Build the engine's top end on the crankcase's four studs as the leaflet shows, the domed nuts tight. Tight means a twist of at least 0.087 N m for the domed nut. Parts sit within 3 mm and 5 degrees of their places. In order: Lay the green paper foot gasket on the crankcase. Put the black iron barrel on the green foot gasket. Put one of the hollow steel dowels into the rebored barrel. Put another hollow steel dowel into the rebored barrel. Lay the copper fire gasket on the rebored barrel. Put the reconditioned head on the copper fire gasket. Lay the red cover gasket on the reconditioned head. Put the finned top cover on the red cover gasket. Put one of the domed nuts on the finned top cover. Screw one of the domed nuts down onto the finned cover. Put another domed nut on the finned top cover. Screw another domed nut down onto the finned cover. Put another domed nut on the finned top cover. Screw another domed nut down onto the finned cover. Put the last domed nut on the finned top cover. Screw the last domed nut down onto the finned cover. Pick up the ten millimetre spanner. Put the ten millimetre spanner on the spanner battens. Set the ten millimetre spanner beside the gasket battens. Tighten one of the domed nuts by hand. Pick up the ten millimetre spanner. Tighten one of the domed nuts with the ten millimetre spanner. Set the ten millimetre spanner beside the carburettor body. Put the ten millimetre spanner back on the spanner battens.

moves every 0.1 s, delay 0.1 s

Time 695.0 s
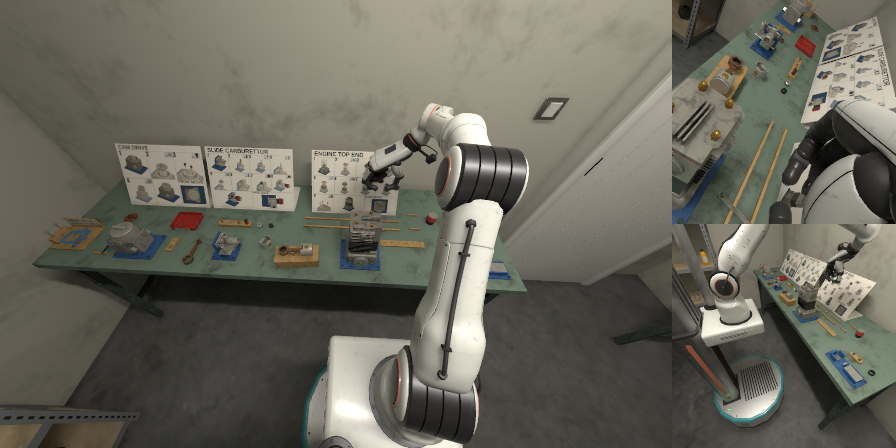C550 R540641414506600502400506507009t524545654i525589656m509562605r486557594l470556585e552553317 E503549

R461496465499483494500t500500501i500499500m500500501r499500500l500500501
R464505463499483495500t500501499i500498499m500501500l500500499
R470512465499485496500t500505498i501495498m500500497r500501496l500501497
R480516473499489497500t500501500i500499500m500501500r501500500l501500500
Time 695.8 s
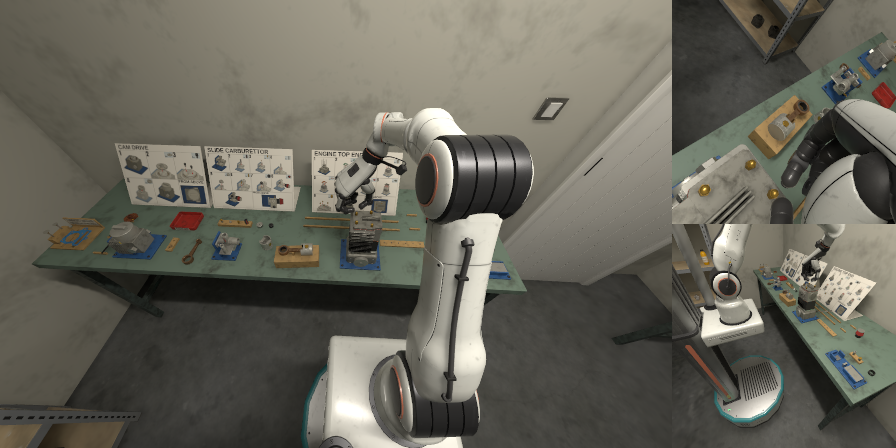C550 R518645392519598507406520471004t525549653i525585656m509562604r486557592l470556583e540543305 E503549

hold
hold
hold
hold
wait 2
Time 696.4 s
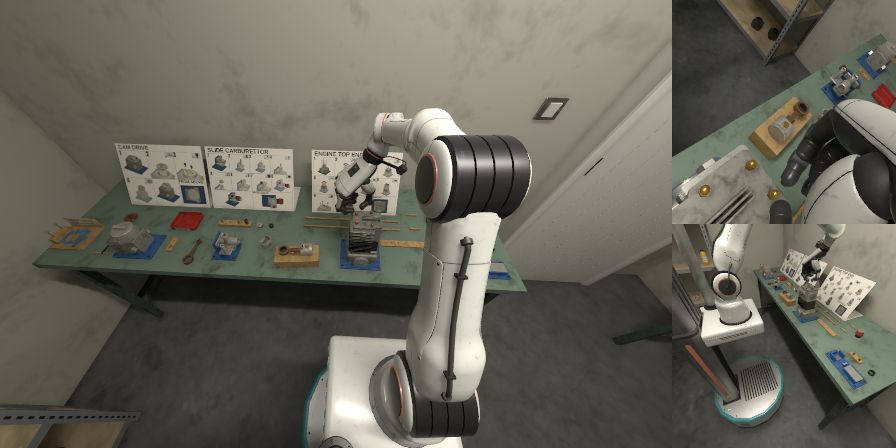C550 R518645392518598506406519471006t524547654i525587657m509561605r486557594l470556584e540543305 E503549

hold
R500503497501508498500t500502499i500499499
R500508495501515497500t500504499i500497499m500500497r500500497l500500498
R500509496501511498500t500502500i500499500m500501500r500500499l501500500
R500508498t500502500i500498499m500500498r500500498l500500499
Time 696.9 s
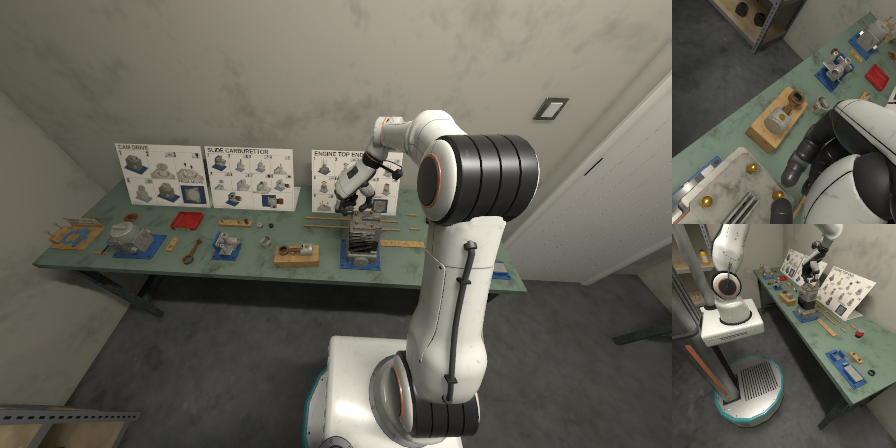C550 R518648391521598503404522484003t524549654i525585656m509561604r486557593l470556583e540542303 E503549

R500505499500501500500t501504499i501496498m500500496r500500496l501501496
Rt500499500i500500501m500500501r500500501l500500501
Rt500498501
hold
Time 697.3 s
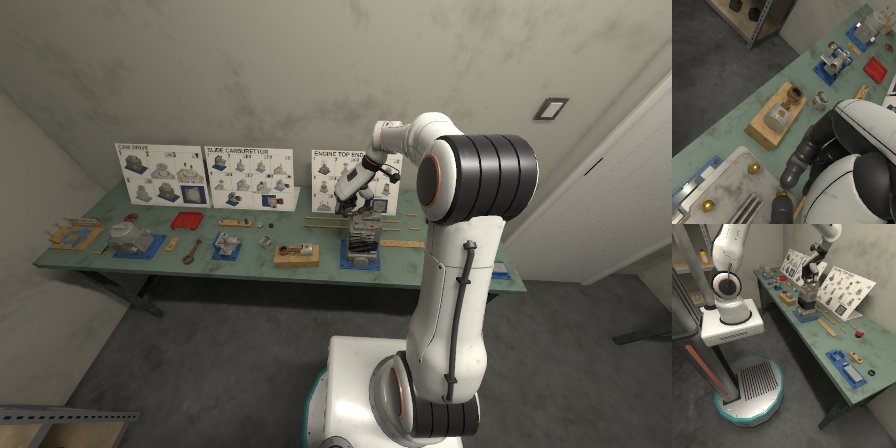C550 R518649391522598503403522486000t525551653i526583656m509561602r486557591l470556582e539542303 E503549

Ri499501500
hold
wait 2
Rt500505500i500496501
hold
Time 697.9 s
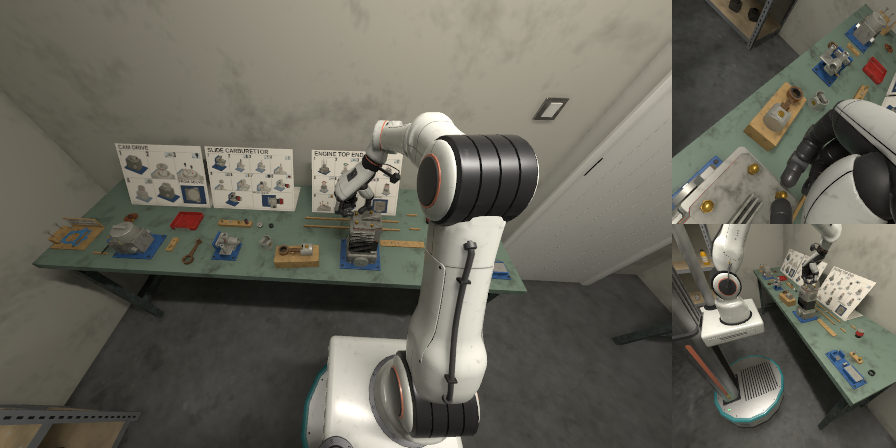C550 R517649391521598503403522486003t525549655i526585656m509562605r486557594l469556585e540542303 E503549

Rt500505500
Rt500504500i500495500
R501501498500501500500i500495500
R501501498500503500500t500503500i501494500
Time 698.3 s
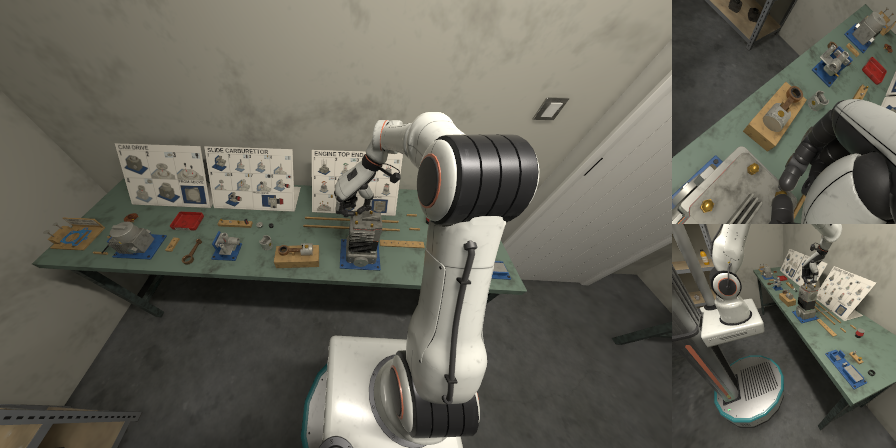C550 R517649391521598503403522486000t525553655i526580657m509562605r486557594l469556585e539542303 E503549

R502501499501514500500t500500499i500499499
R503502499501527500500t500507496i501493496m500500498r500501498l501500498
R503501499500535500500t502515493i503486492m500499495r500500496l501500496
R503500499500539500500t503520490i504481489r500500496
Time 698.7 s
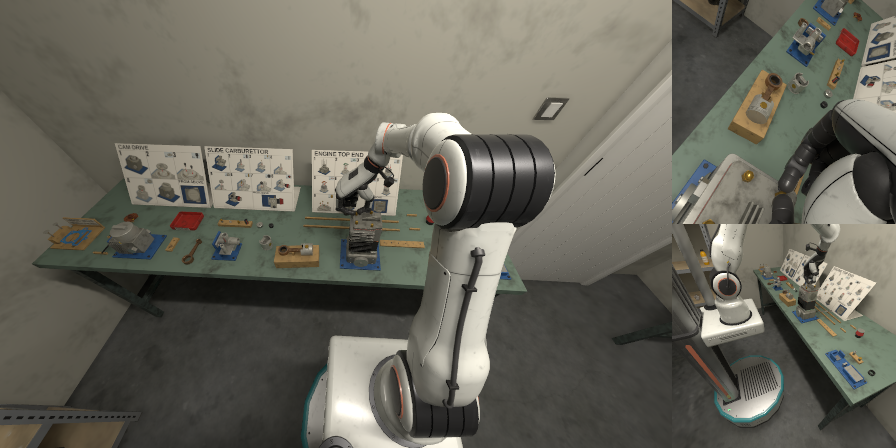C550 R518649391521598497403522513000t524554654i526578657m509562604r486557592l470556584e540540300 E503549

R503500498501541499500m500500495r500500496l501501496
R504501498501540499500m500500495r500500496l501501496
R504501498502536499500r500500496
R504501498502534499500m500500496r500501496l500501497
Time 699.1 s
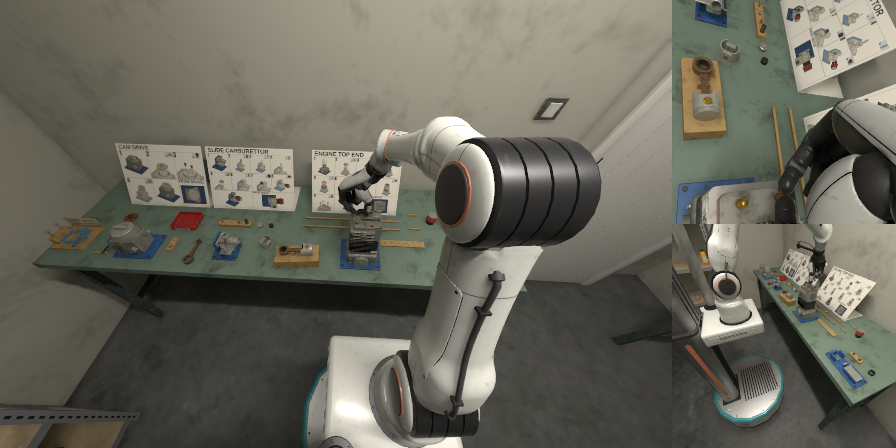C550 R518649391516598484427522565000t521554655i526578657m509562598r486557587l470557578e540536291 E503549

R503501497501532499500m500500496r499501496l500501497
R503501496501530499500
R502501496501529499500m500500496r499501496l500501497
R502501496500528499500
